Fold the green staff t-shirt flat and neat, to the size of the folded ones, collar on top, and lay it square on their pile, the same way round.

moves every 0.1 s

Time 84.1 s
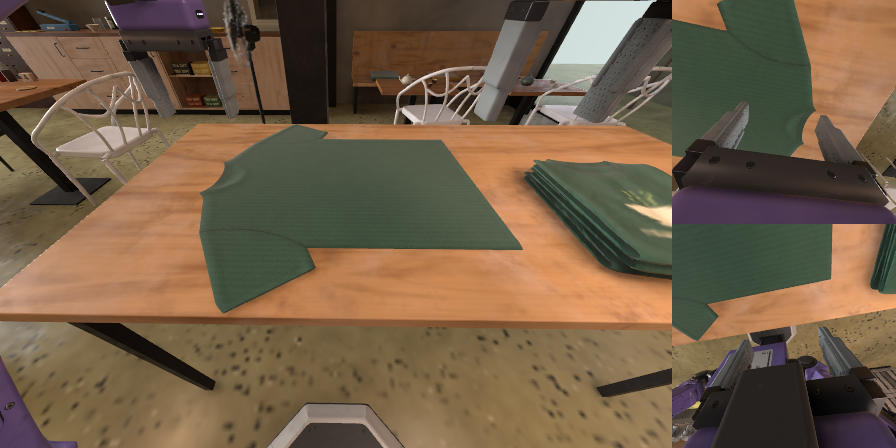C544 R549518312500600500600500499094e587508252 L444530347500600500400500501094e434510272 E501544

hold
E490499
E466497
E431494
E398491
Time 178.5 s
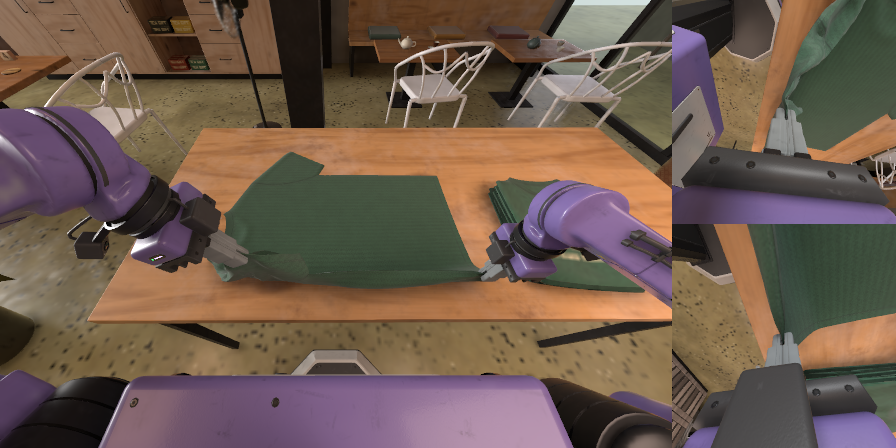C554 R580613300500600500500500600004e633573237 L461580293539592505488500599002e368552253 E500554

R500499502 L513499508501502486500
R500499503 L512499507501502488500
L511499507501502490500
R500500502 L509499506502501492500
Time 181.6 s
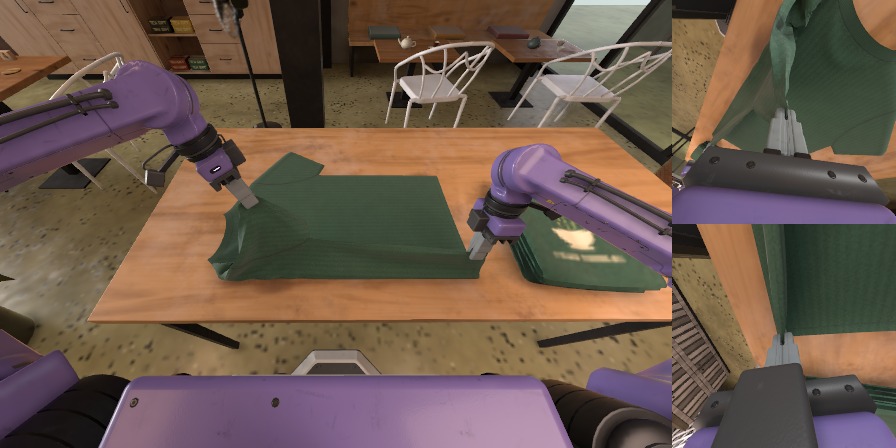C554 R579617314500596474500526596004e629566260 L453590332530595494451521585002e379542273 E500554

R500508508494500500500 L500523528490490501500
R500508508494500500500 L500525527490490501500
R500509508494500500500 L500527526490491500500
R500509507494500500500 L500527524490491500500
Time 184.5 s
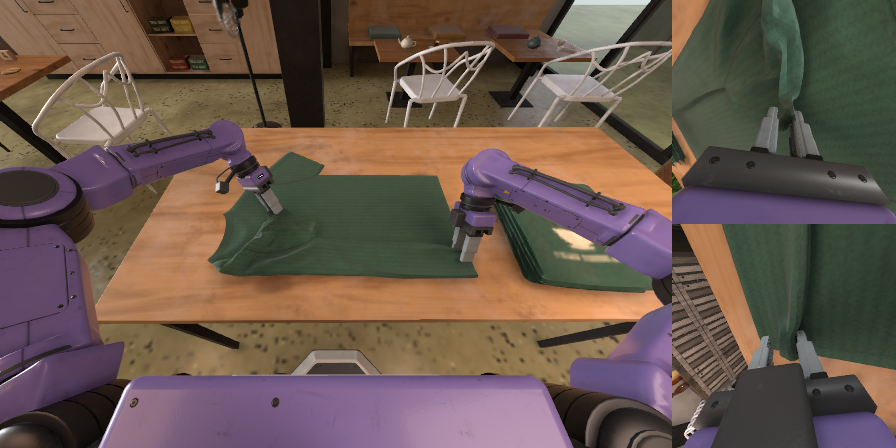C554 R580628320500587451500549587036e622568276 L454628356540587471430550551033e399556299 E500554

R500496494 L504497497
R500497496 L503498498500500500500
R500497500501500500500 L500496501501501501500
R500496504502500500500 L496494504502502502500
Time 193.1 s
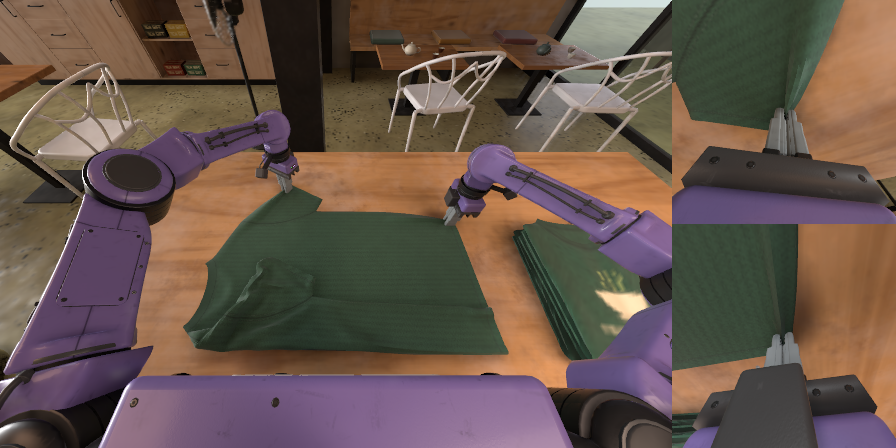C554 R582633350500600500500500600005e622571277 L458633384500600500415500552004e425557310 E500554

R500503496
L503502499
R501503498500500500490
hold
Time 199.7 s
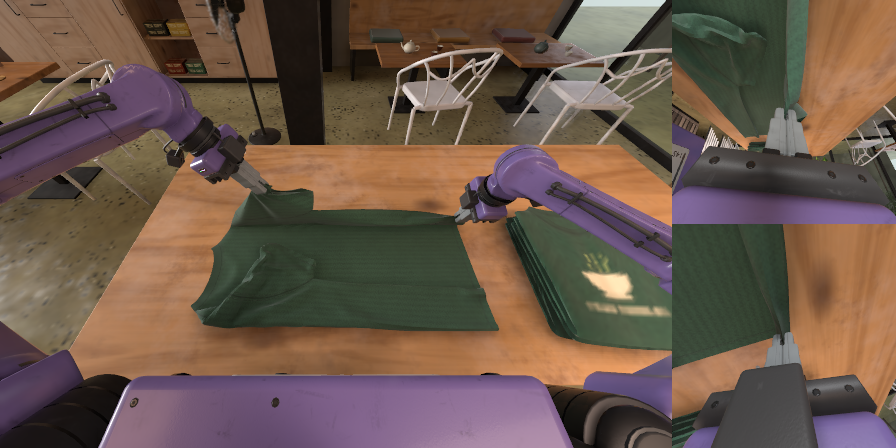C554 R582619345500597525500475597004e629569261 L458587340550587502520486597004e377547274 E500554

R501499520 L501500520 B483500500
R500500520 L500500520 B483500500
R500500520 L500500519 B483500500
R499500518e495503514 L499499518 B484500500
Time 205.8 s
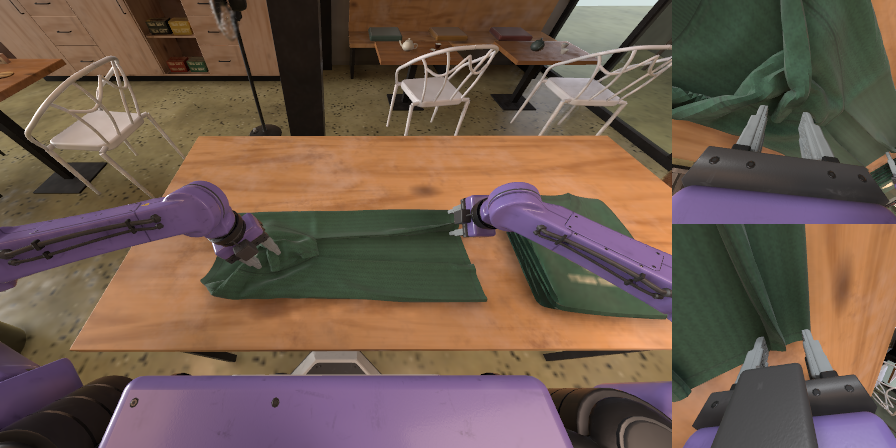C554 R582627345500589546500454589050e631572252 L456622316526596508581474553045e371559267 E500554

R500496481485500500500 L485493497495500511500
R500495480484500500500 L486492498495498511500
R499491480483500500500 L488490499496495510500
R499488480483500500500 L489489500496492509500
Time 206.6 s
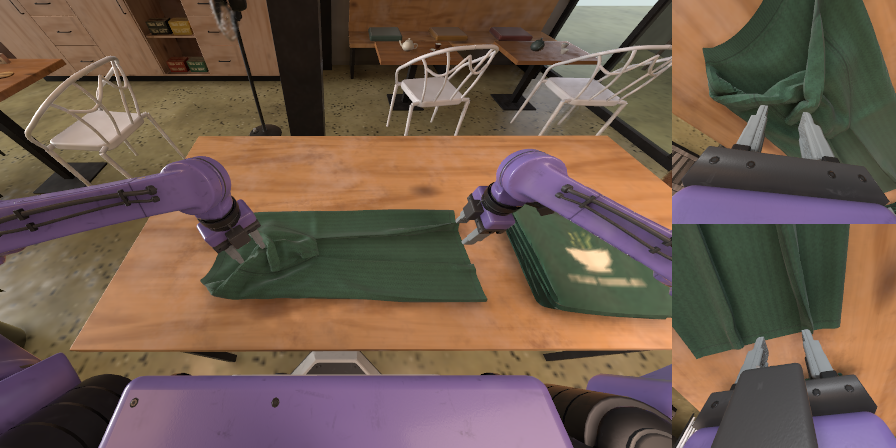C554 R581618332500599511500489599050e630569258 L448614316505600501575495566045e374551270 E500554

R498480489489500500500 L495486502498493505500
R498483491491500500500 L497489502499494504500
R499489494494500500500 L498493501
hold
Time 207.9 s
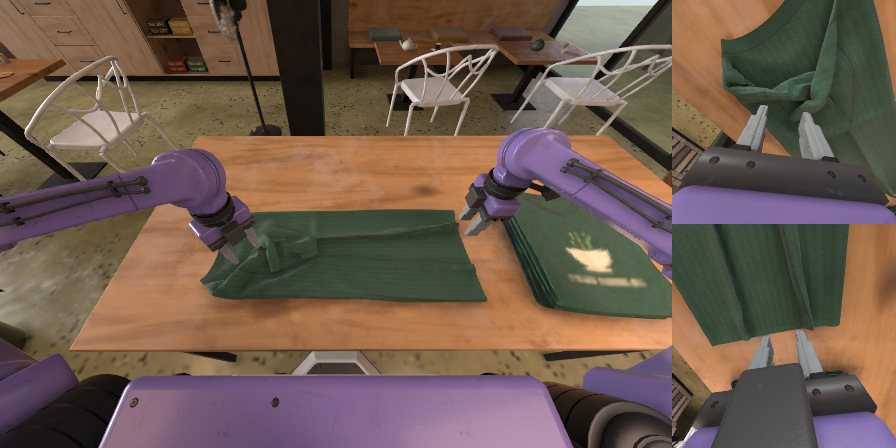C554 R580613333500600502500498600035e628567264 L446611313505600496568499573042e373550269 E500554

R499503519504500500493 L498507485494497493500
R499504520504500500500 L498508485493496493500
R499505520505500500492 L498508485493496492500
R499506520505500500500 L499509486493495492500
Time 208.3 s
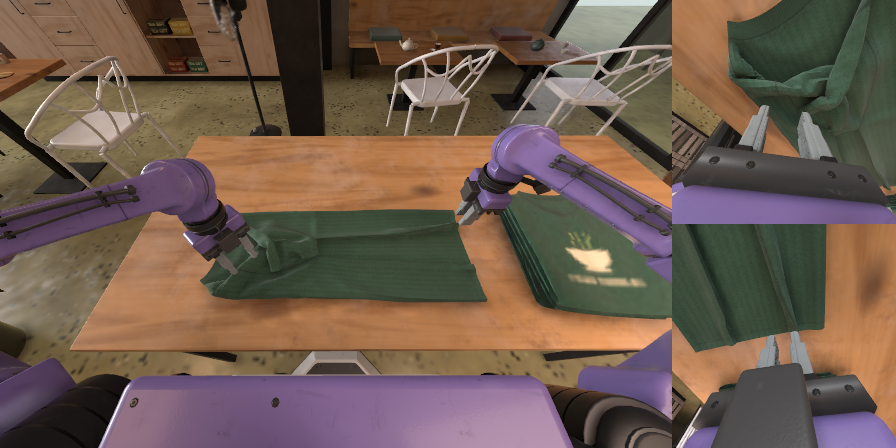C554 R580614340500600507500493600020e627568268 L446614308514598489565499576042e370555264 E500554

R499508520505500500491 L499509487492495491497
R498509519505500500500 L499510489492495491500
R498510518506500500497 L499511492492495490500
R498512517507500500500 L500513495494496492500
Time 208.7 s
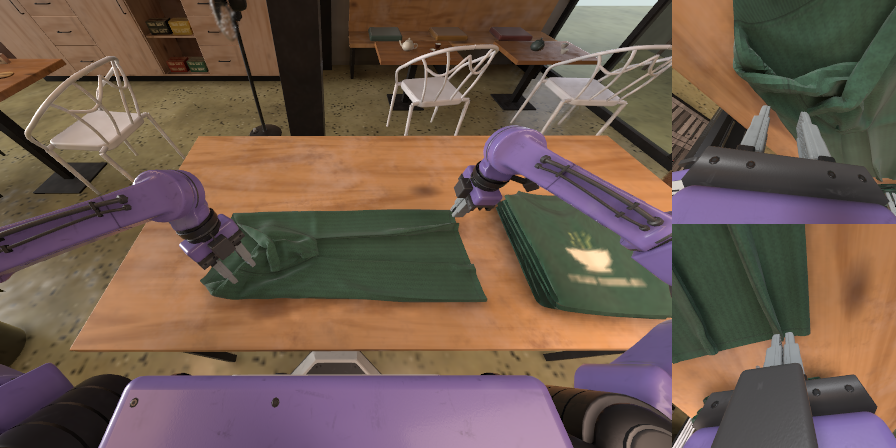C554 R579617347500599512500488599006e625568270 L445617304526595481560499580039e368560259 E500554

R498515515508500500500 L499514498496498495500
R498520514509500500500 L499515500498499498500
R499523513510500500494 L499516501
R499523511509500500500 L498516502
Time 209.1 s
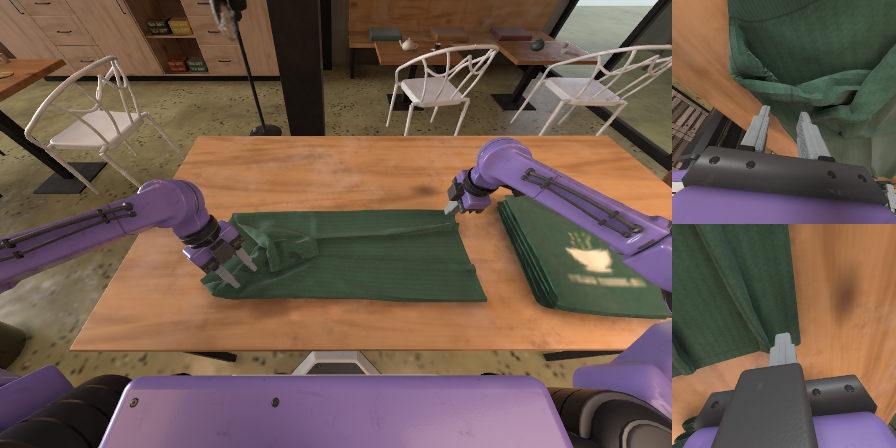C554 R579624352500598522500478598000e625571271 L445623303531593478559500581039e367563259 E500554

R499519507508500500500 L497514502
R499514499506500500500 L494512504
R500510492 L492510506
R500507485 L489508508
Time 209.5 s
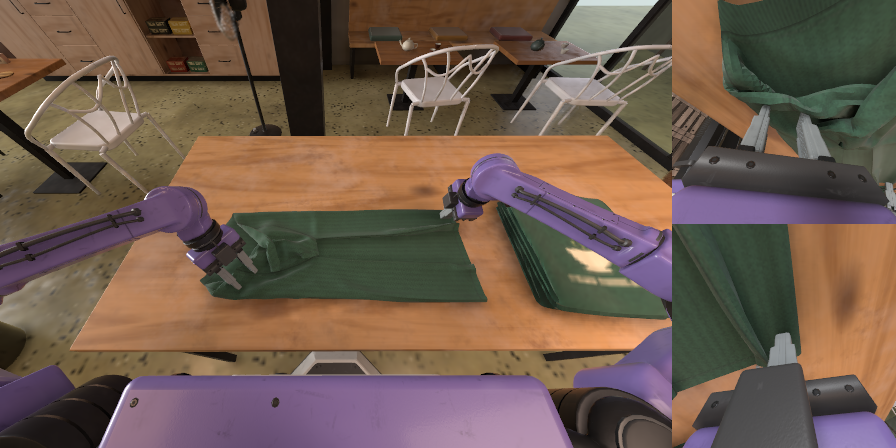C554 R578629353500596530500470596000e626572268 L444627304531593478559500581039e367564259 E500554

R500505482 L487506509
R500503481 L486504509
R500502480 L486503509
R500500479 L487502509
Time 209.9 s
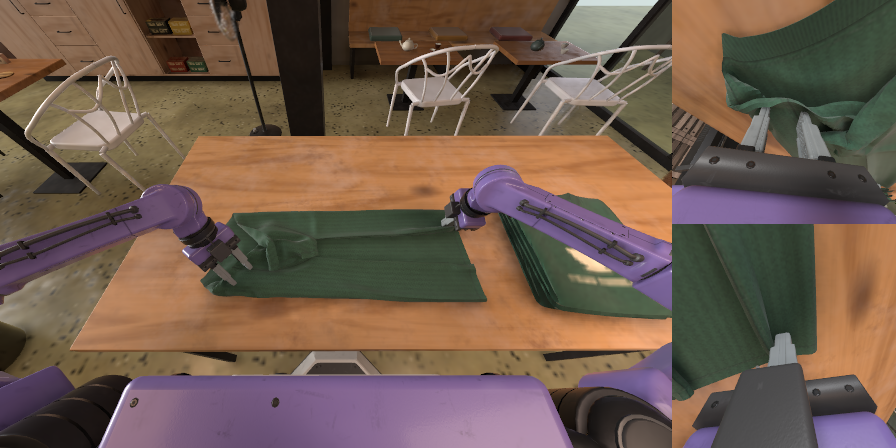C554 R578631347500595530500470595000e628572263 L439629308531593478559500581039e367564258 E500554

R500500477 L487502510
R500500478 L488501509
R500501480 L488501508
R500500484499500500500 L490501507
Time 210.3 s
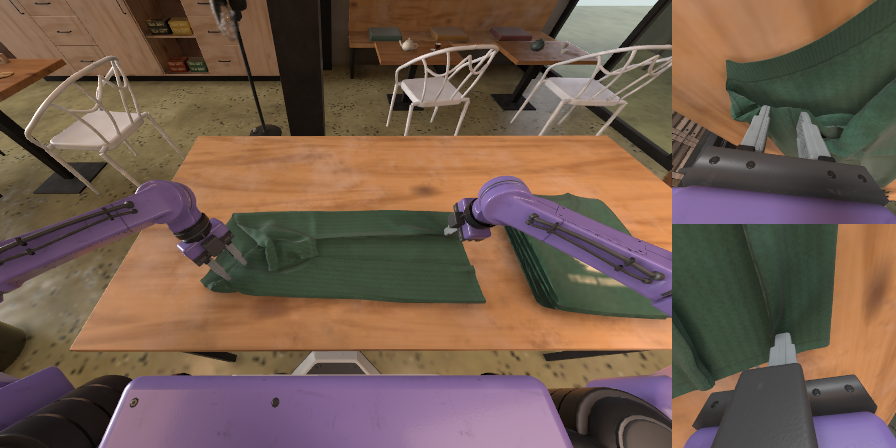C554 R578631339500595530500470595000e630572257 L435630311531593478558500581039e367565258 E500554

R500500487 L492500506
R500497490497500500500 L494497505
R500494492495500500500 L495494504
R500489494494500500500 L495489504
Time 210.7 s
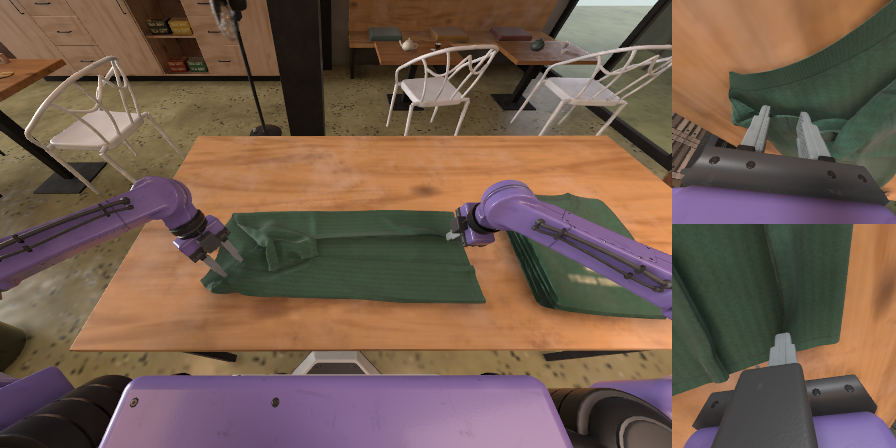C554 R578630335500596527500473596000e631572255 L432629313531593478559500581039e367565258 E500554

R500486495494500500500 L495486503
R500484496494500500500 L496483503
R500482496495500500500 L497482502
R500482497495500500500 L498481502
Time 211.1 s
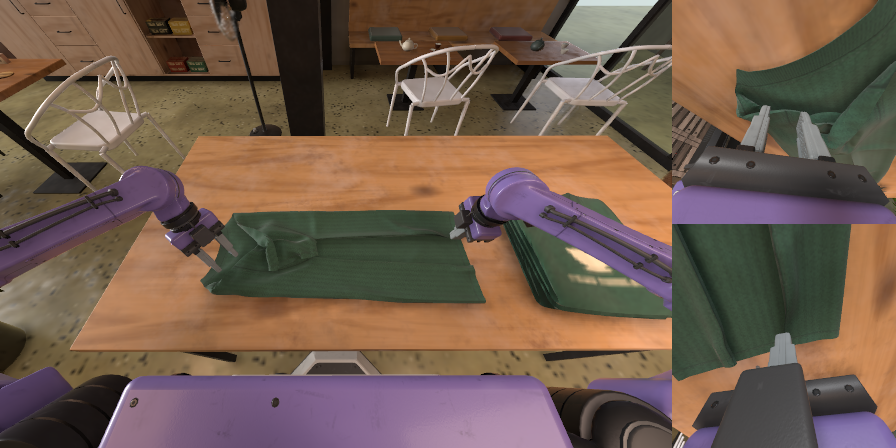C554 R578625334500598521500479598000e631570256 L431623314531593478558500581039e366564257 E500554

R500482498496500500500 L498482501
R500483499496500500500 L499483501
R500485499496500500500 L499485501
R500490499 L500490501
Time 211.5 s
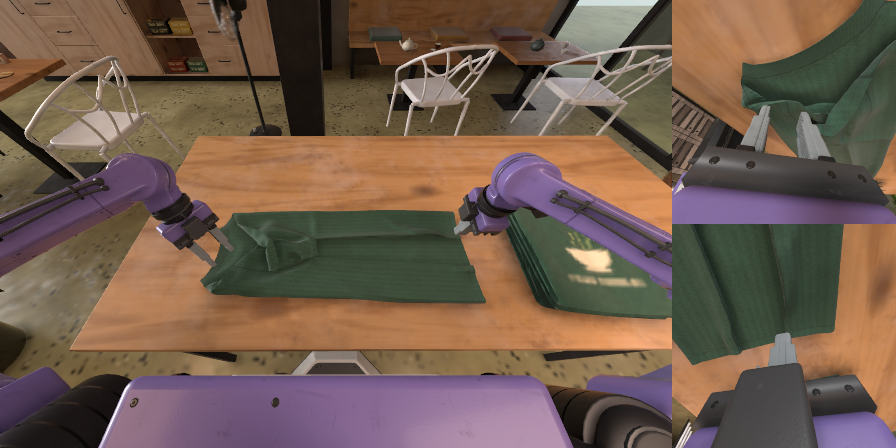C554 R578619333500599517500483599000e630569258 L430618314531593478558500581039e367563257 E500554

hold
L500499500
hold
hold
L505499501500498500500
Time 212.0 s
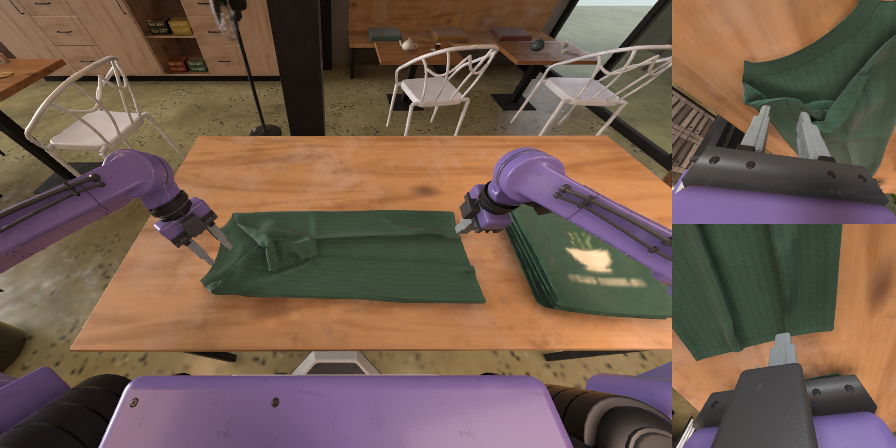C554 R578617333500599515500485599000e630569258 L430616314531593478558500581039e367562257 E500554

L510497503500495500500
L515496504500493500500
L517496505500491500500
L518496506500491500500
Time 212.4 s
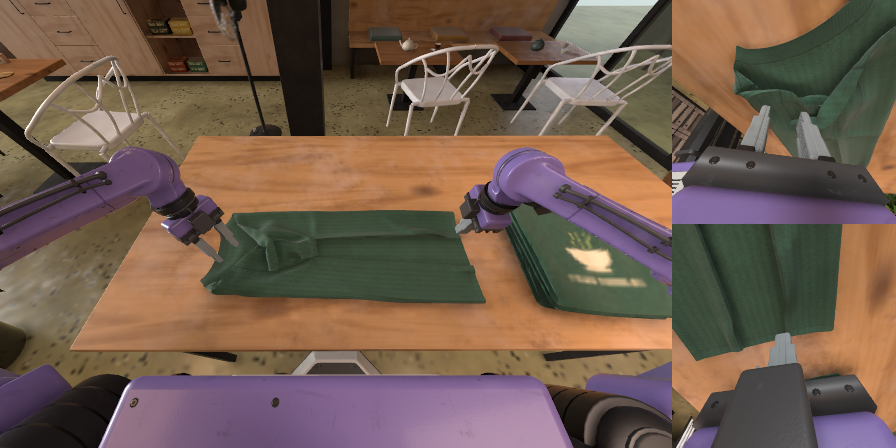C554 R578618333500599515500485599000e630569258 L435615316532593481551500586039e367561259 E500554

L519497507500490500497e503496509
L520497508500489500497
L521498508500488500500
L522498509500487500500
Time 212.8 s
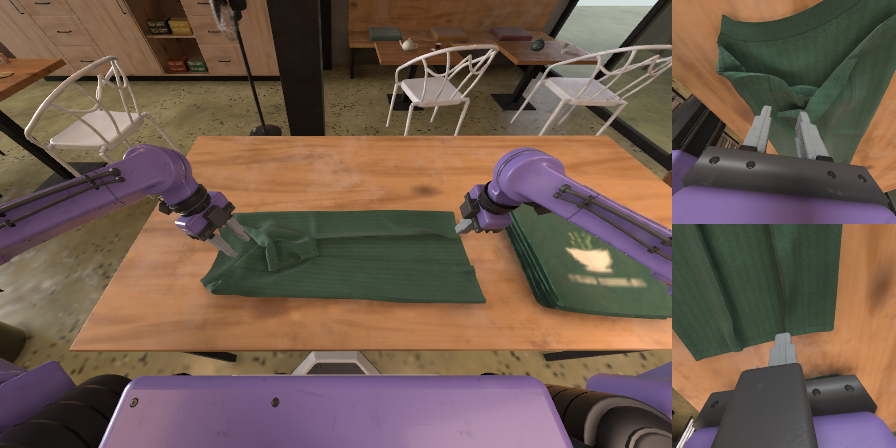C554 R578617333500599515500485599000e630569258 L442614319534593485539500592036e369559262 E500554

L523498510500487499500
L523498511500486499500
L523499512500485499500
L524501513501485500500
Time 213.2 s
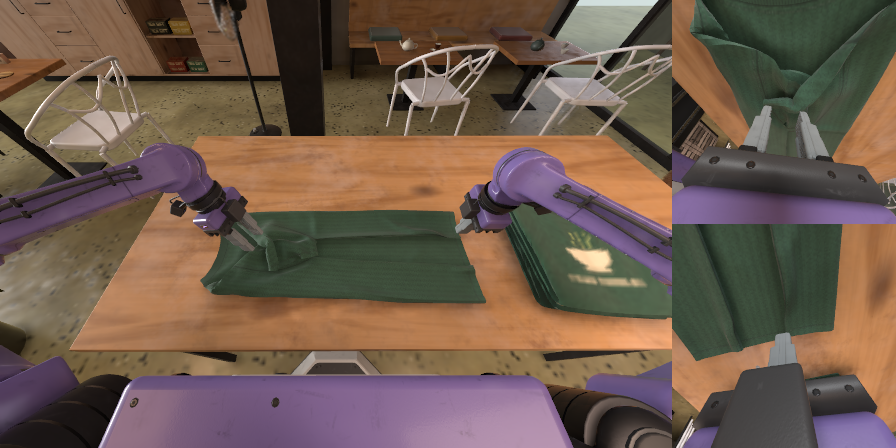C554 R578617333500599515500485599000e630569258 L450614323537593491523501597036e371555267 E500554

L525502515501485500500
L527505516500485500500
L527507518500484499500
L523510517500484500500e512496519
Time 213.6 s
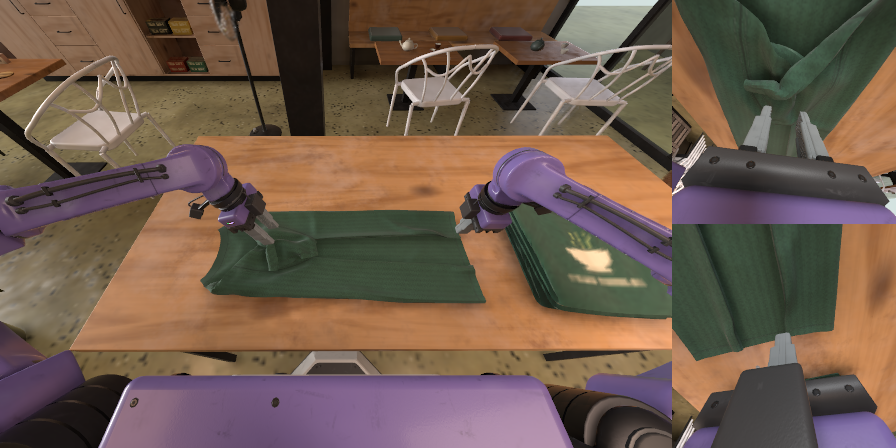C554 R578617333500599515500485599000e630569258 L460616328537593498504501600036e376551274 E500554

L518513515501485500500e510498515
L511517509501488500500
L505521505
L500522502500497499500
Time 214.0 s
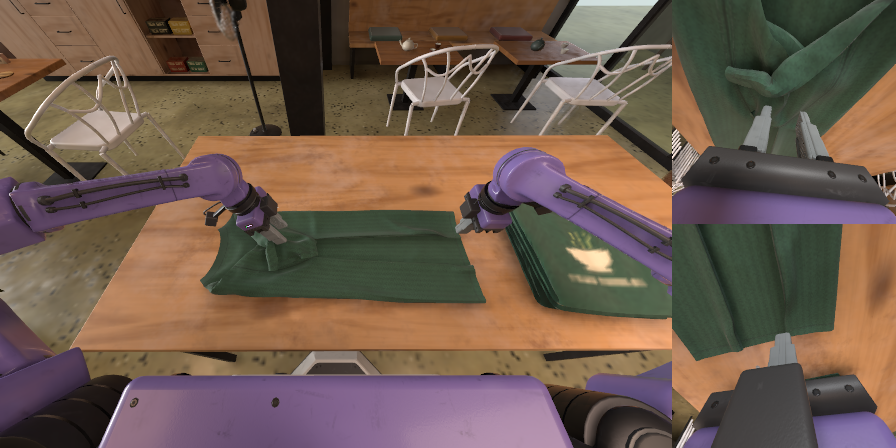C554 R578617333500599515500485599000e630569258 L463621332537593503492500600036e379551279 E500554

L495520501
L486515500
L477510498
L470506497
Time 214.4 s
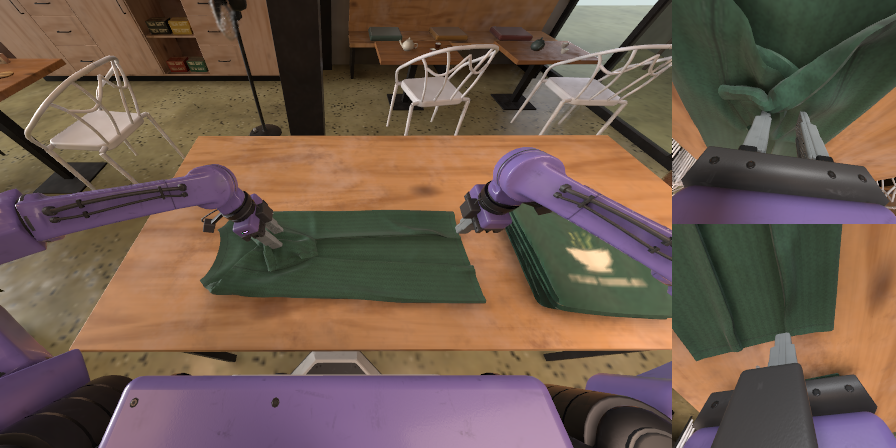C554 R578617333500599515500485599000e630569258 L458627331538593503491500600036e377554277 E500554

L468504497500500500497
L468503497500500501496
L468503496
L469502496500500501503
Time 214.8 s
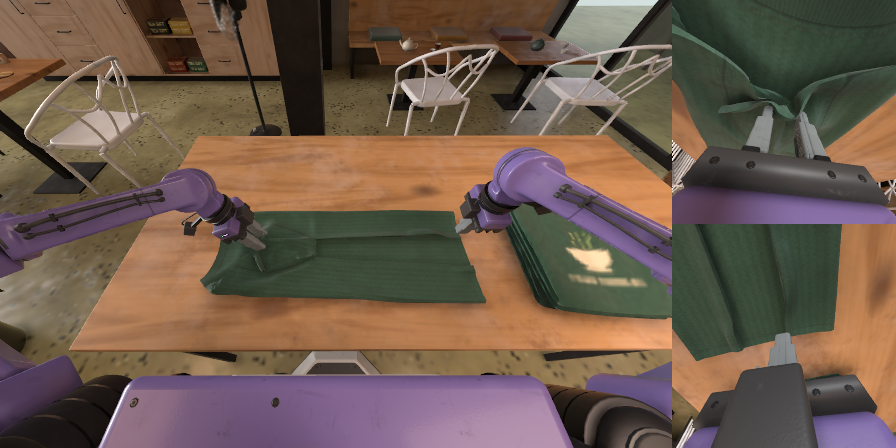C554 R578617333500599515500485599000e630569258 L447628330537593503491500600032e372557269 E500554

L469502496
L469502497
L470503497
L476502498
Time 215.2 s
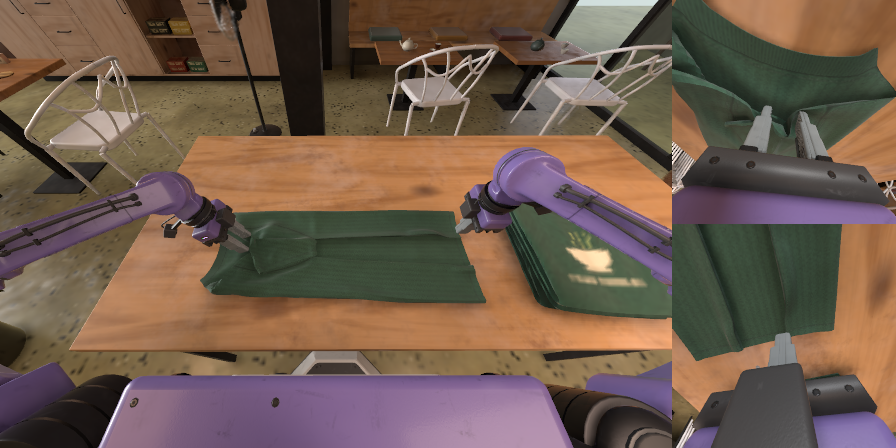C554 R578617333500599515500485599000e630569258 L436628329538593503491500600035e368562261 E500554

L483501499500499502500
L491497500499498504500
L495493500499497507500
L498487500499497508500
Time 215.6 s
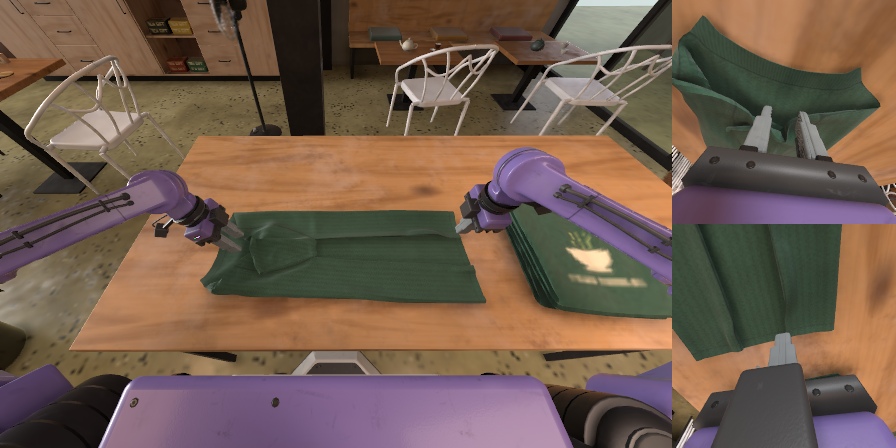C554 R578617333500599515500485599000e630569258 L433627329533594504489500599035e367562259 E500554

L499483500499497508500
L500480500499497507500e503492506
L500478500499497507500e503492506
Re501502500 L500477500499498506500
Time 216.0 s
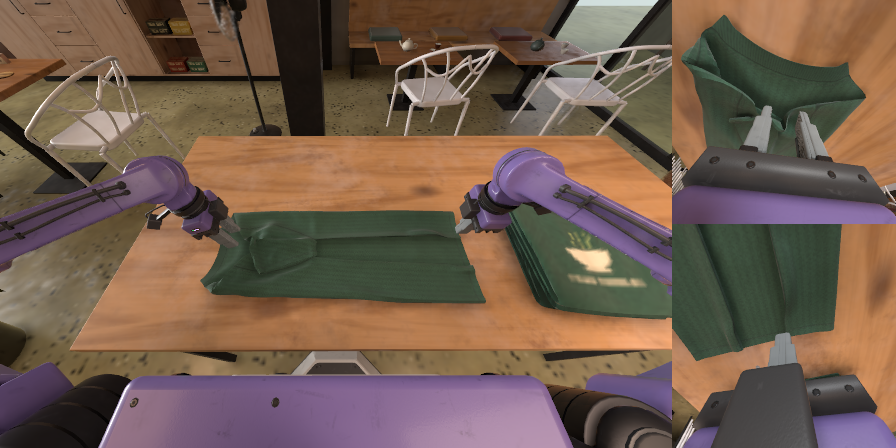C554 R578618333500599515500485599000e630569258 L433621329524597504485500599035e368560261 E500554

L500477500499498506500
L500478500499498505500
L501480501499498505500
L500486501
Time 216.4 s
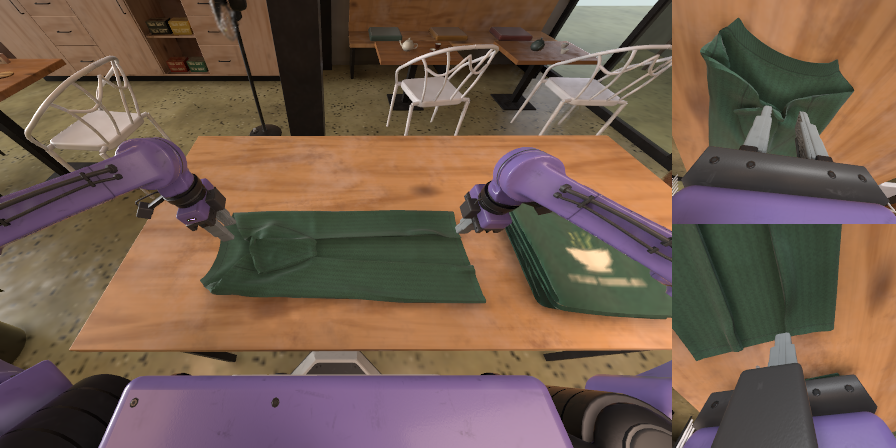C554 R578617333500599515500485599000e630569259 L433613329518598503483500598035e369556262 E500554

hold
L500498500
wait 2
R500497500 L500498500
R500491500e500493500 L500491500e500491500
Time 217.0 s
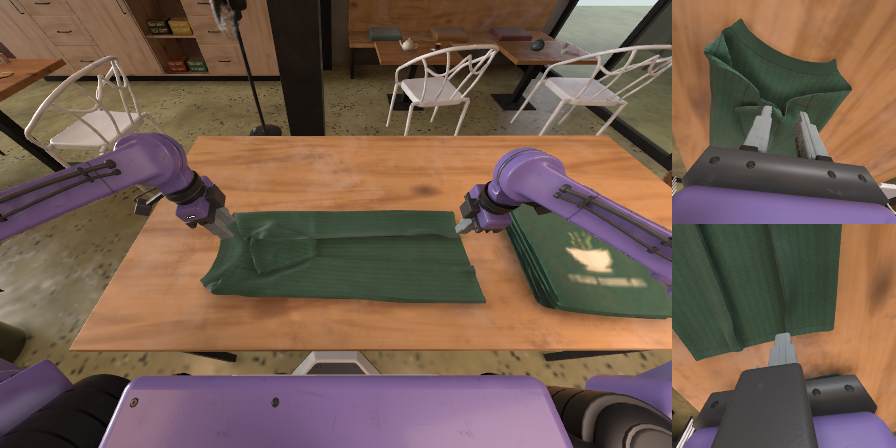C554 R578617333500599515500485599000e630569258 L433612329517598503483500598035e370555263 E500554

R500482500e500484500 L500482500e500482500
R500474500e500476500 L500474500e500474500
R500471499e500473500 L500472499e500473500
R500474500e500473500 L500474499e500474500
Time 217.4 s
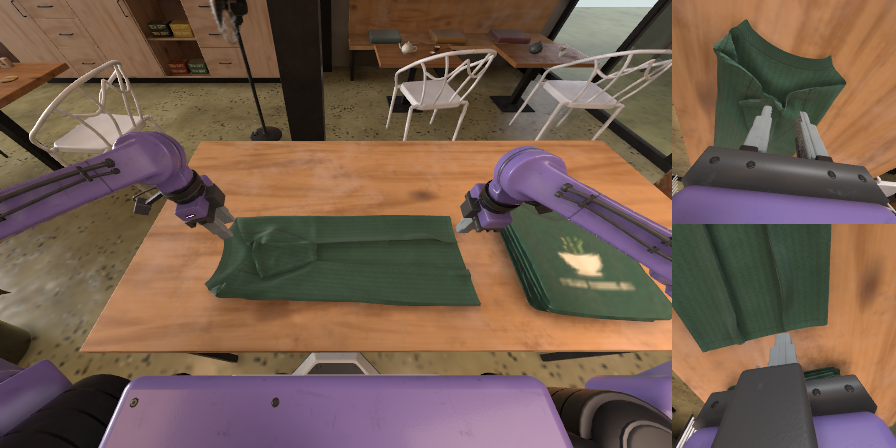C554 R578617333500599515500485599000e630570259 L433611329517598503483500598035e370554263 E500554

R500481500e500478500 L500481500e500479500
R500491500
hold
hold
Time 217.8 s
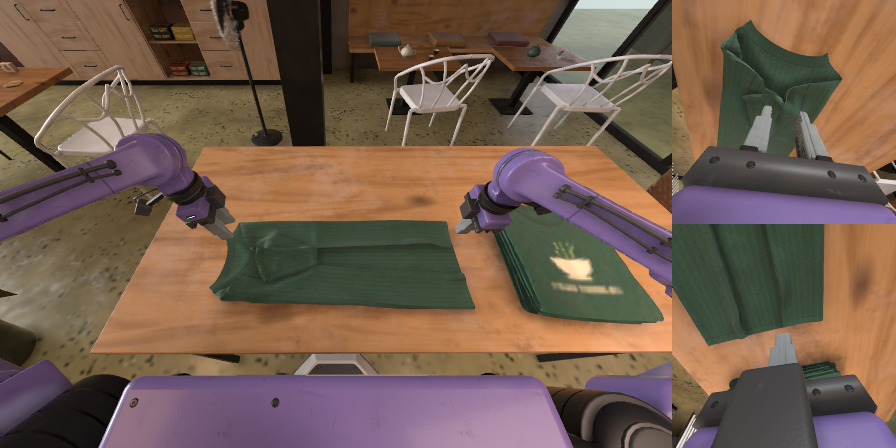C554 R578618333500599515500485599000e630570259 L433612329517598503483500598035e370555263 E500554

hold
hold
B500500499
B500500493
B501500484
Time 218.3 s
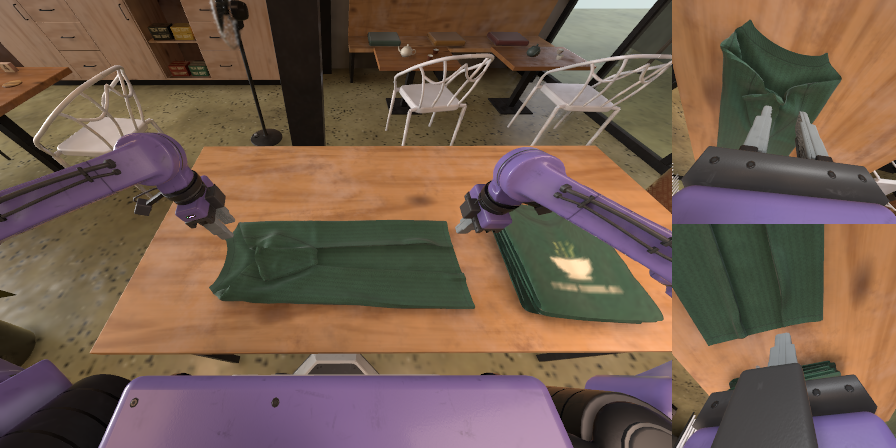C554 R578617333500599515500485599000e630569259 L433612329517598503483500598035e370554263 E500554

B502500472
R501500500 B502500462
L501500501 B502500453
R502500499 B503500445
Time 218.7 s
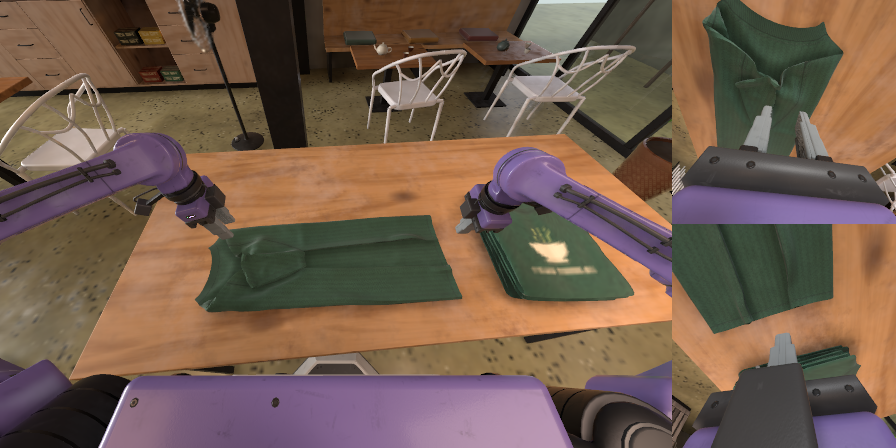C554 R578617333500599515500485599000e630569258 L433612329517598503483500598035e370554263 E500554

L501500500 B504500437
B504500430
B504500424
L501499500 B505500419
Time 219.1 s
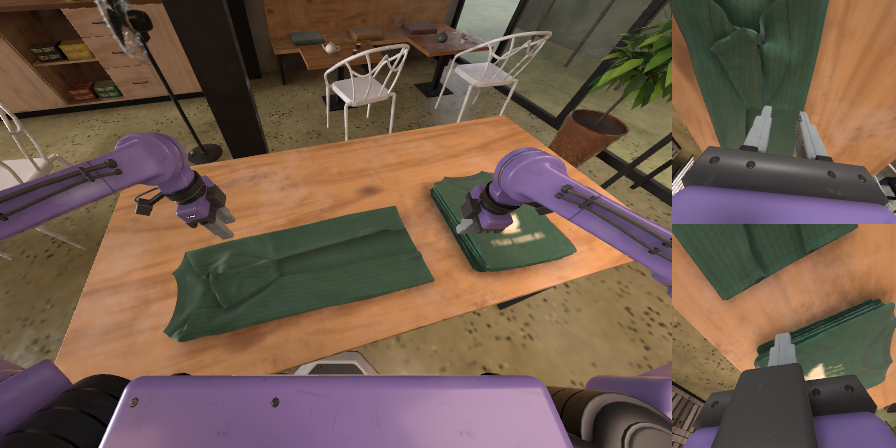C554 R579617332500599515500485599000e630569258 L433612329517598503483500598035e370554263 E500554

B505500415
B505500413
B505500412
B506500413
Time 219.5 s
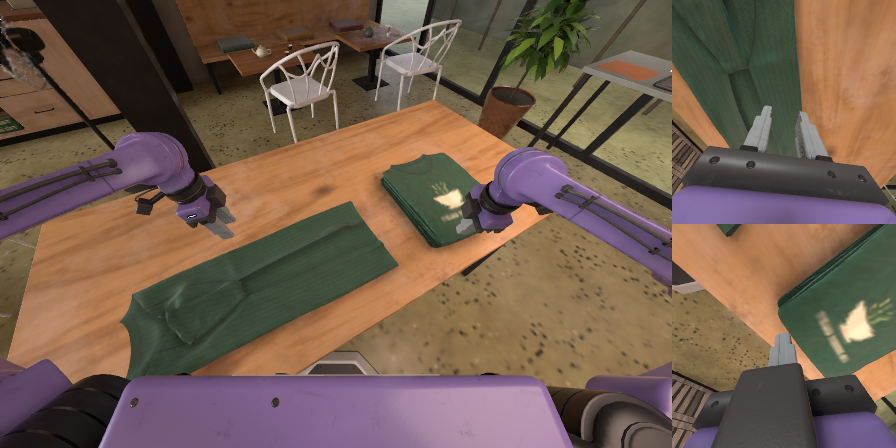C554 R579617332500599515500485599000e630569258 L433612330517598503483500598035e370554263 E500554

B505500414
B505500416
B505500420
B505500426
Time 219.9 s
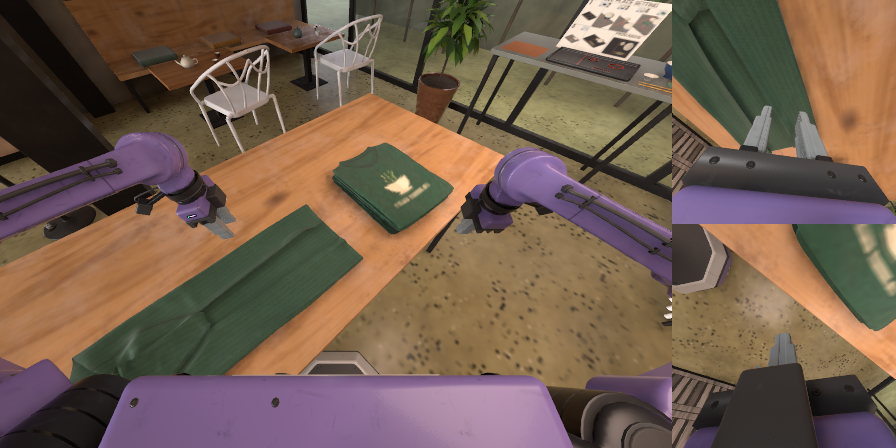C554 R579617333500599515500485599000e630570258 L433612330517598503483500598035e370554263 E500554

B504500432
B503500439
B503500447
B503500456
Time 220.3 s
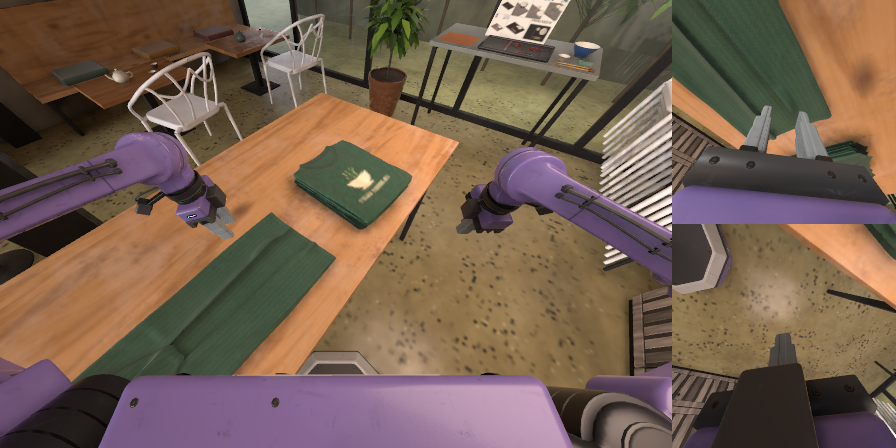C554 R579617333500599515500485599000e630570258 L433612330517598503483500598035e370554263 E500554

L499500499 B502500466
R499500501 B502500476
B501500487
R498499500 L498500499 B497500495
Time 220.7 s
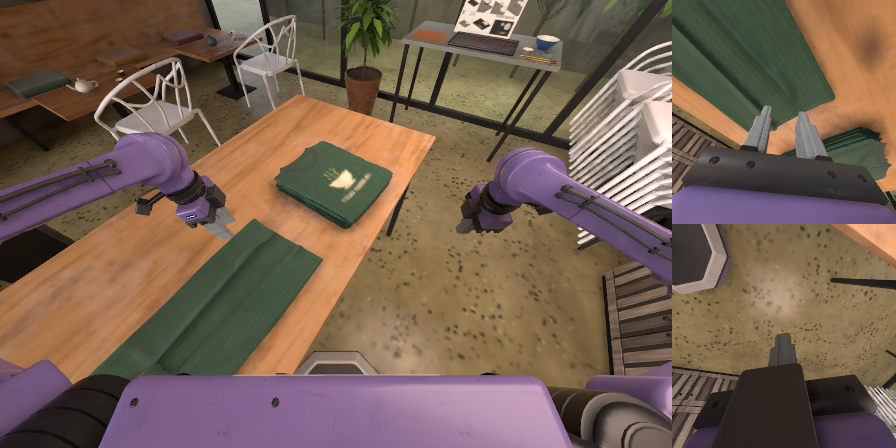C554 R579617333500599515500485599000e630569258 L433612329517598503483500598035e370554263 E500554

B486500500
R499499499 B471500501
B456500502
B445500502
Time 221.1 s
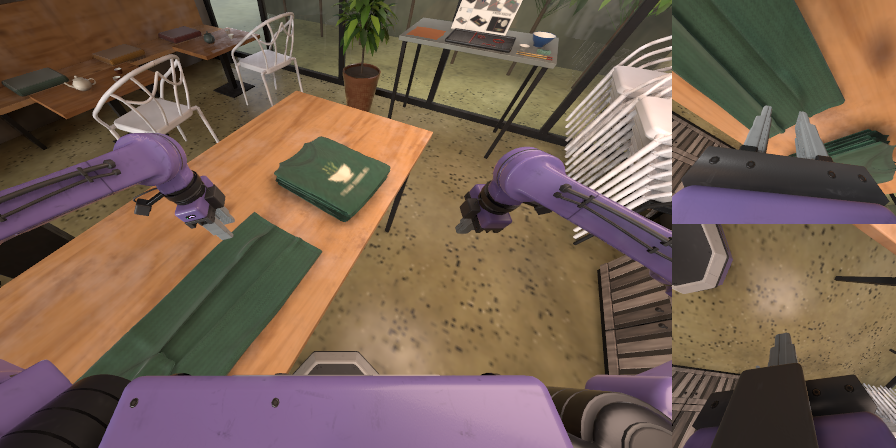C554 R578618332500599514500486599000e630569257 L433612329517598502483501598035e370554261 E500554

B441500502
B444500501
B454500501
B468500500
